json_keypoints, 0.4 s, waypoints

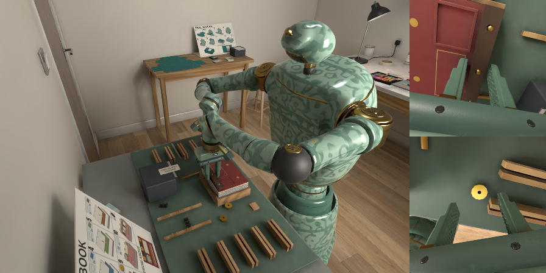R 414 -199 57, 0 -1 -100, 45 -89 0, 55. L 502 -1 87, 0 0 -100, 100 -1 0, 29. Base. Camera 799 627 699, -33 -77 -54, -91 41 -2
{"right": {"points": [413.6, -198.0, 176.7, 396.6, -165.2, 56.5, 430.6, -232.2, 56.9]}, "left": {"points": [501.4, -0.6, 206.8, 526.3, -1.0, 86.8, 476.9, -0.6, 86.8]}, "base": [0.0, 0.0, 0.000]}

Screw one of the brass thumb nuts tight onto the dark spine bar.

{"right": {"points": [417.4, -198.7, 176.7, 399.2, -166.8, 56.5, 436.9, -231.8, 57.0]}, "left": {"points": [503.9, 15.9, 229.2, 542.0, 22.6, 109.2, 466.3, 8.8, 109.1]}, "base": [0.0, 0.1, 0.000]}
